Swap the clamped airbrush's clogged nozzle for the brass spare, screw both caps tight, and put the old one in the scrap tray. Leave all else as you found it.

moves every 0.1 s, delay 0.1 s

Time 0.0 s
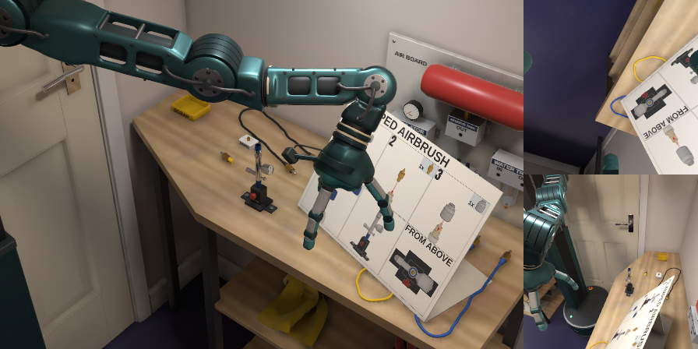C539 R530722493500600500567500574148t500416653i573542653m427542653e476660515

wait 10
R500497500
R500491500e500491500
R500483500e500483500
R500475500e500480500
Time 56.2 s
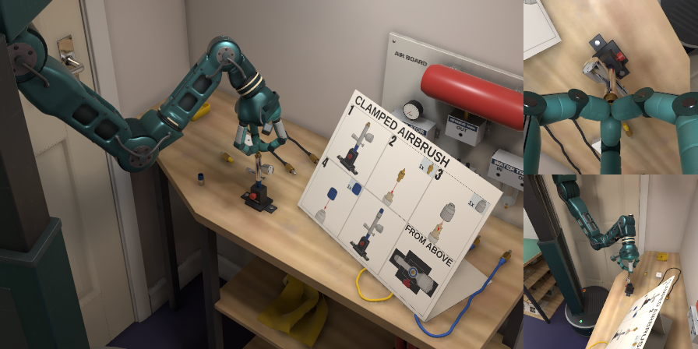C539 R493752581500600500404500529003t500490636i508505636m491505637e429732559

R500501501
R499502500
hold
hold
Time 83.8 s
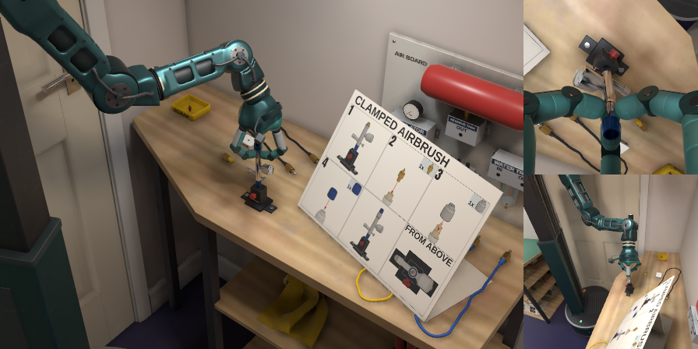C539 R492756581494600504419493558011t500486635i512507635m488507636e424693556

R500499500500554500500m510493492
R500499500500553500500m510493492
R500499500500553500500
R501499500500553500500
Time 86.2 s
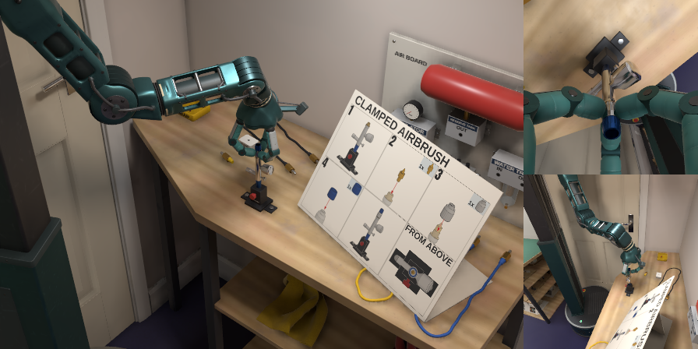C539 R493756581495600494450492414011t500486635i512507635m488507636e424695548

R500499500500524498500i491493493m509492493
R500499500500511499500i491493493m509492493
Ri491493492m509492493
Ri491493492m509492493
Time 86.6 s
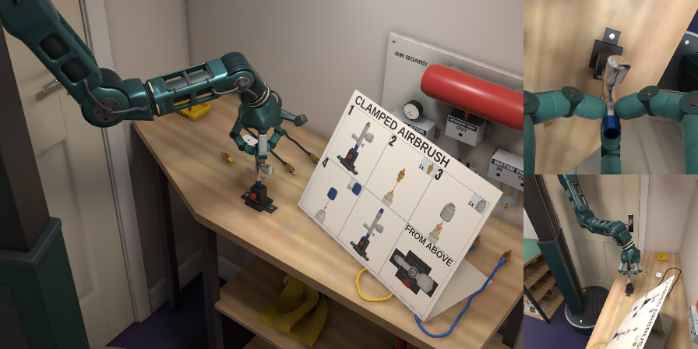C539 R492756581494600496422493438011t500486635i512507635m488507636e420696548

Ri491493492m509492492
Ri491493492m509492492
Ri491493492m509492492
R500498499i491493492m509492493
Ri491493492m509492493
Ri491493492m509492493
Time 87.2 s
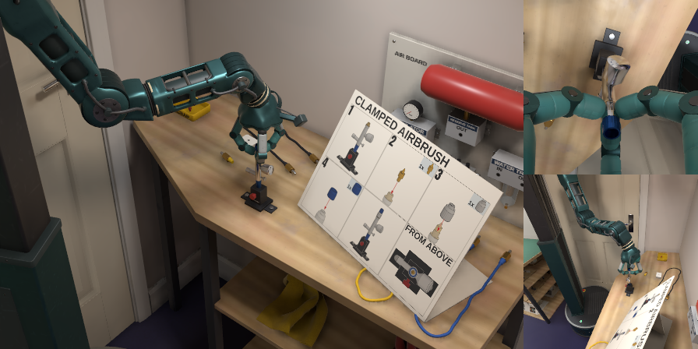C539 R492756581494600496422493438011t500486635i512507635m488507636e420696548

Ri491493492m509492492
Ri491493492m509492492
Rt500506497i493494495m507494495
R500498499500497500500t500502499i498498498m502498498
R500498499500493500500t500499500i501500500m499500500
R500499500500485500500t500499500i501501500
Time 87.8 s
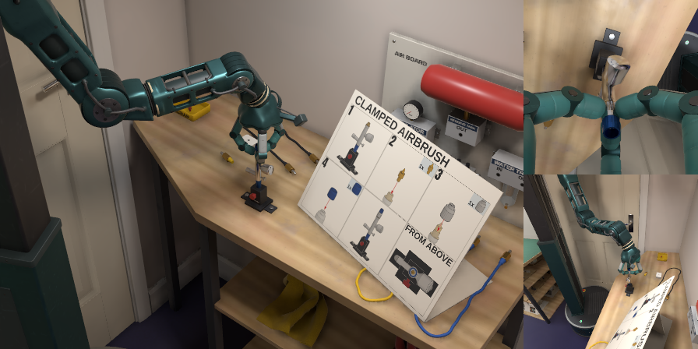C539 R492756581494600496422493437012t500485636i512507636m488507636e420696548

R499499500500475500500t500498499i502501499m499501499
R499499499500461500500t500498499i502501499m498501499
R500500499500450500500t500497500i503502500m497502500
R500500500500445500500t500497499i502501500m498501500
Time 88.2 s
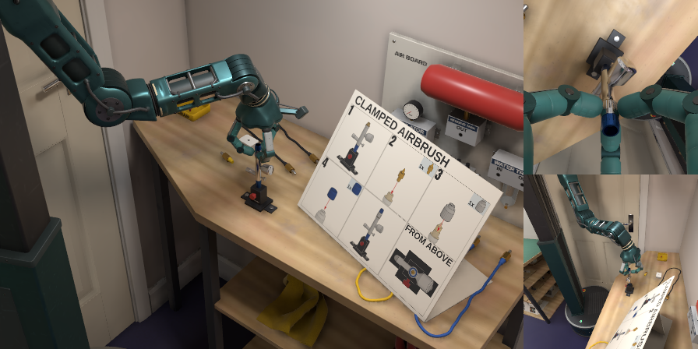C539 R492756581496600494449493414017t500482636i514508635m486508636e423695548

R501500501500443500500
R501500501500444500500t500499500i501501500m499501500
R501500500500444501500t500500501i501501501
R500499500500443501500
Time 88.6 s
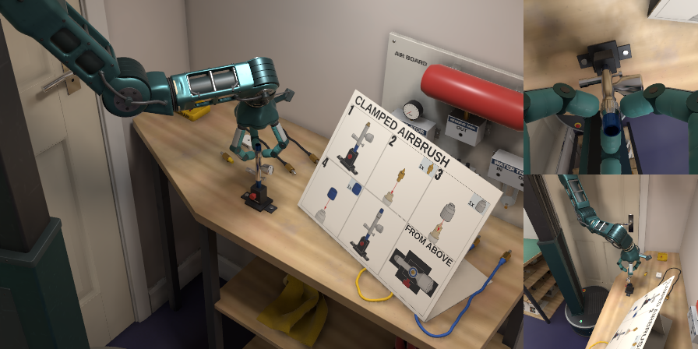C539 R493756581503600493527492404022t500480635i516509635m484509636e433690549

R500499500500443501500
R500500501500444500500
R500500501500444500500
R500499501500444500500
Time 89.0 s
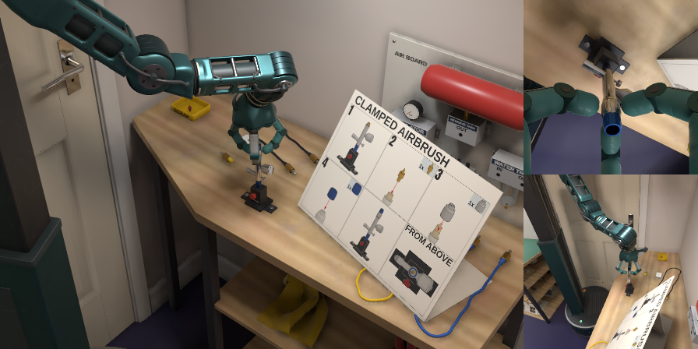C539 R493756581507600497588492454023t500480636i517510636m483510636e444680554

R500499501499443501500
R500499501499444501500
R500499501500444500500
R499500500500444500500
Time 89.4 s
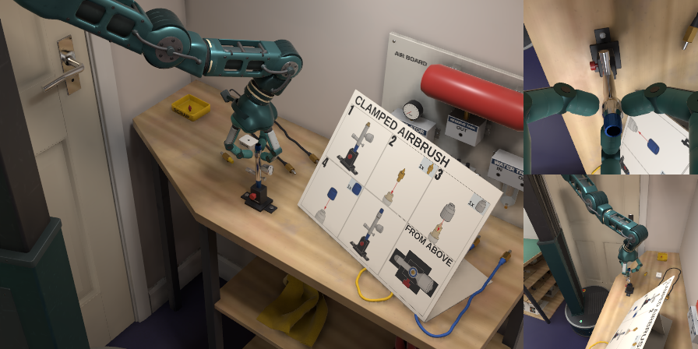C539 R493756581507600502594493533023t500480636i517510636m483510636e450671562

R498500500499443500500
R499500501499444500500
R499500501500444500500
R500500500500444499500
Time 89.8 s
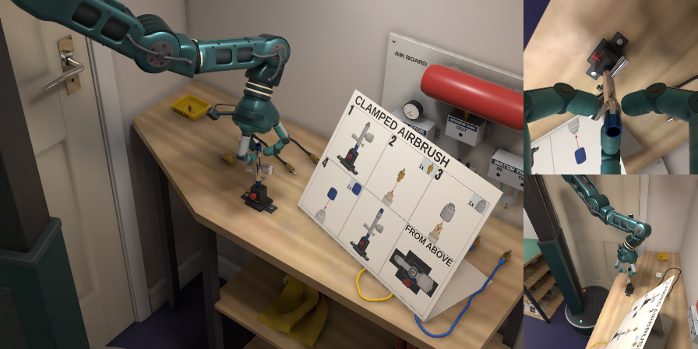C539 R493756581503600506541493591023t500480636i517510636m483510636e442677564

R499500500500443499500
R499500500500443500500
R499500500500443500500
R499501499500444499500
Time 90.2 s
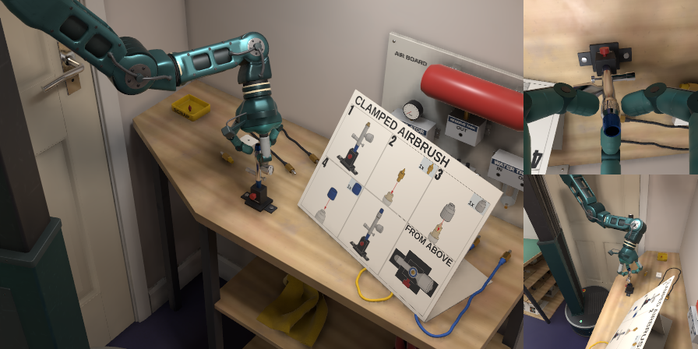C539 R493756581497600507462492592023t500480636i517510636m483510636e431688561

R499501499500444499500
R500500499500444500500
R500500500500446500500
R500500500500455499500
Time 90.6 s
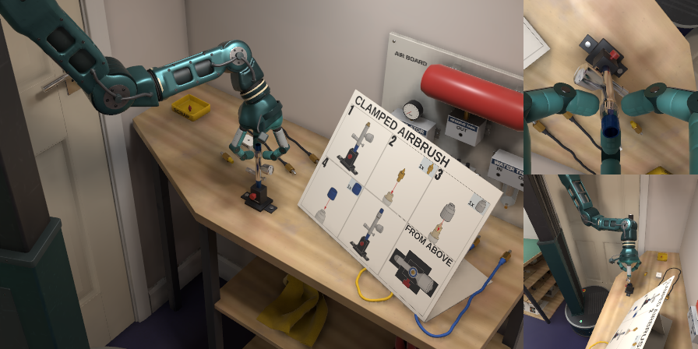C539 R492756581493600503411493544023t500480636i517510636m483510636e422694554

R500500500501467499500
R500500499501482500500
R500500499500494500500
hold
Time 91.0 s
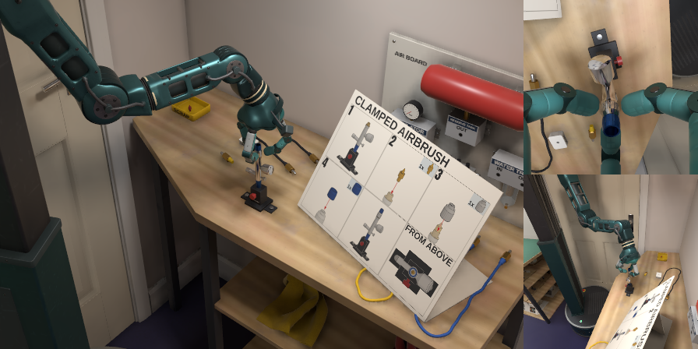C539 R492756581493600499401493488023t500480636i517510636m483510636e419696551

hold
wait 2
R499501500
hold
R499501500
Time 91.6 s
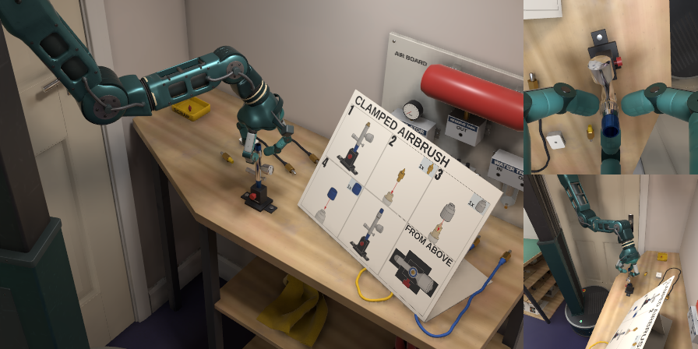C539 R492756581494600499401493486023t500480636i517510636m483510636e419696551

hold
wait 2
R501500500t500505500i496498500m504498500
R502501501501499501500
Ri496498500m504498500
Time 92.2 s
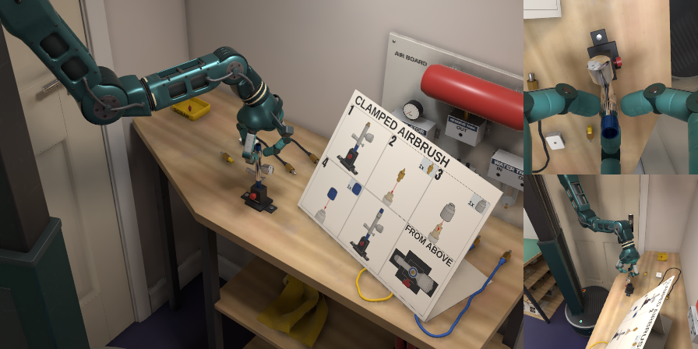C539 R492756581493600499401493486021t500481636i516509636m484509636e419696551

Rt500504500i496498500m504498500
Ri500500501m499500500
R500500500500502500500t500499500i499499499m501499499
R500500500500511500500t500504496i491495493m509495493
R500500500499522500500t500510492i483491486m517490487
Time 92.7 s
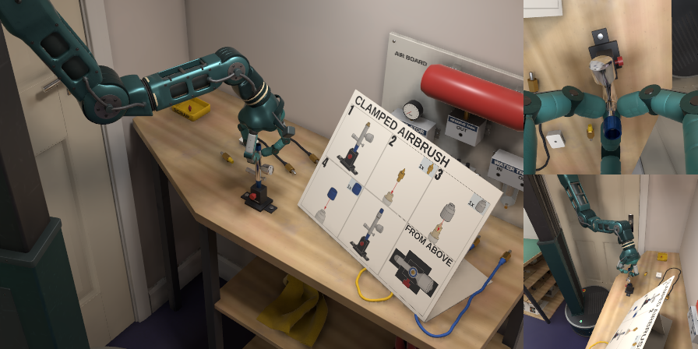C539 R493756581493600500401493486014t500486636i513508637m486508637e420696551

R500499500499536500500t500515489i480489482m520488482
R500499500500547500500i481489483
R500499500500552500500
R501499500500553500500
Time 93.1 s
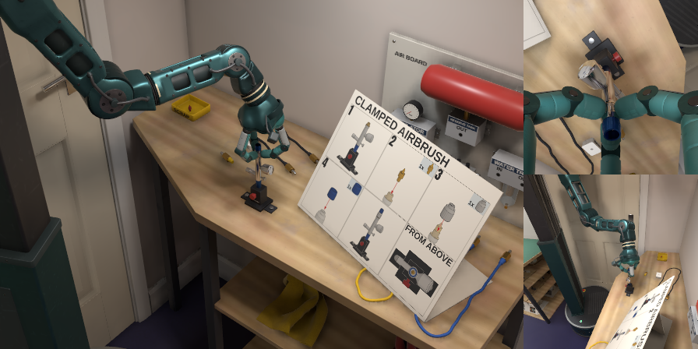C539 R492757581493600503406492533011t500486635i511507636m488507636e422695554

R501499500499554500500
R501499501499554500500
R501499500500553501500
R501499500501553501500
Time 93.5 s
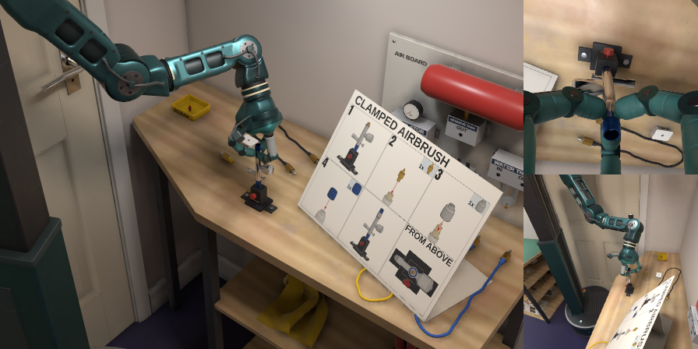C539 R492757581496600506447493584011t500486635i511507636m488507636e430688560

R501499500500553500500
R501499500500553500500
R501499500500553501500
R501499500501553501500
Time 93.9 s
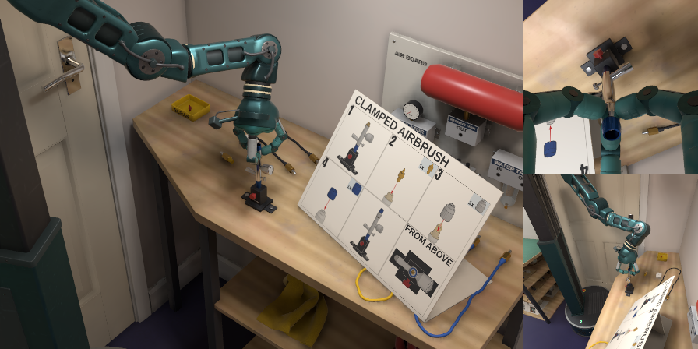C539 R493757581503600506529493595011t500486635i511507636m488507636e441679564

R501499500501553500500
R501499500501554500500
R501499499501554500500
R501499499501554500500
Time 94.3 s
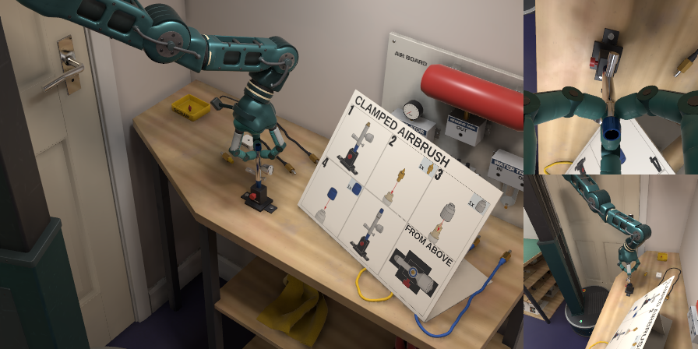C539 R493757581506600503587493549011t500486635i511507636m488507636e450670564

R501499499501554500500
R501499499501554500500
R501499499502554499500
R501499499502554499500
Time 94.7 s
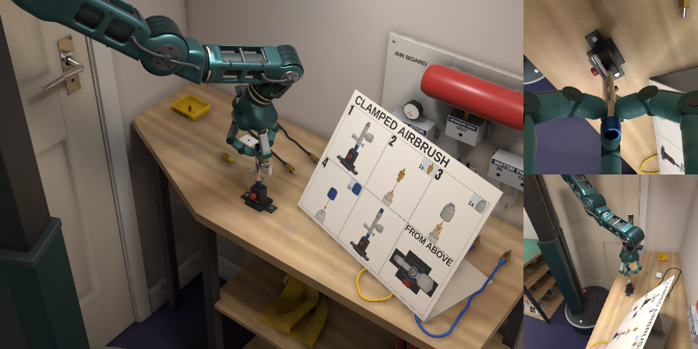C539 R493757581506600497596493475011t500486635i511507636m488507636e448675557

R501499499501554499500
R500499499501554500500
R500499499501554499500
R500499499501554499500
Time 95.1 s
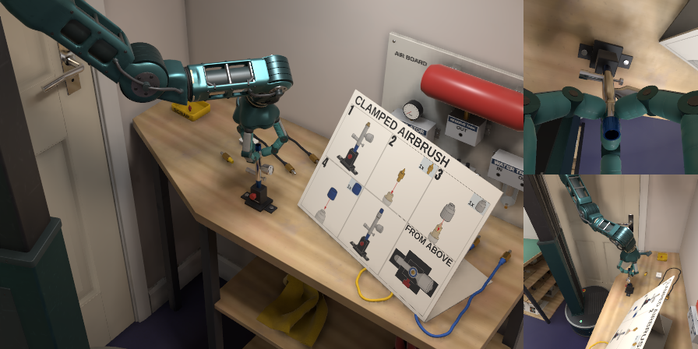C539 R493757581503600493559493420011t500486635i511507636m488507636e438686551

R500499499501554499500
R500499499500553499500
R500499500500554499500
R500499500500552498500
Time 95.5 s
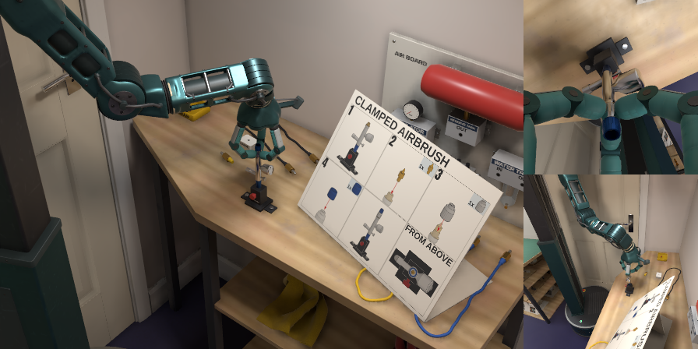C539 R493757581497600493478492403011t500486635i511507636m488507636e428693548

R500499500501543498500
R500499500501531499500
R500499500500517499500
hold
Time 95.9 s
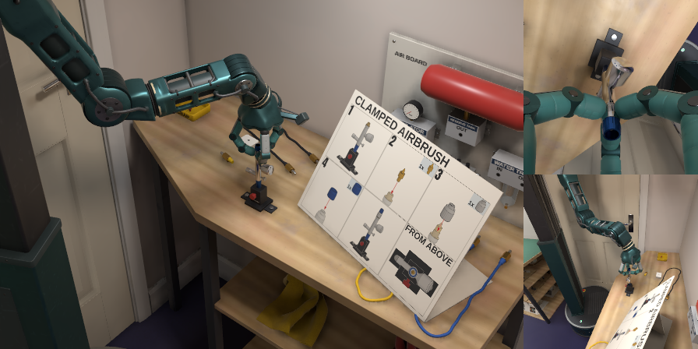C539 R493757581494600496426493434011t500486635i511507636m488507636e421696548

hold
hold
R500499500500501500500
Rt500511492i485491488m515490488
R500499500500498500500t500504497i494497496m506496496
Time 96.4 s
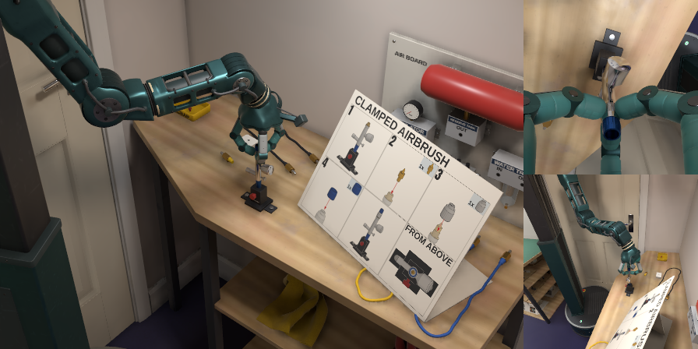C539 R493757581494600496422493438011t500486635i511507636m488507636e420696548

R500499500500493500500t500499500i501500500m500500501
R500498500501486500500t500498500m499501500
R500498500501477499500t500498500i501501500m498501500
R500497500502465499500t500498499i502501499m498501499
